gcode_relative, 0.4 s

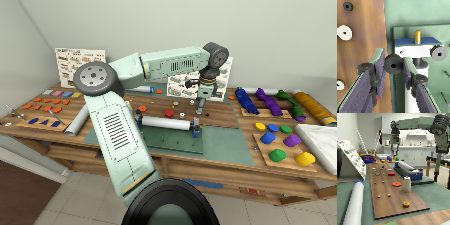R 652 -138 150, 1 0 -100, -99 16 -1, 24. Base. Head 2 45. Camera 237 3 530, 71 2 -71, 3 -100 0

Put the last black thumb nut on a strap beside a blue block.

G91 G1 X-9.8 Y5.1 Z4.9 A-0.1 B0.4 C4.1 S0.3
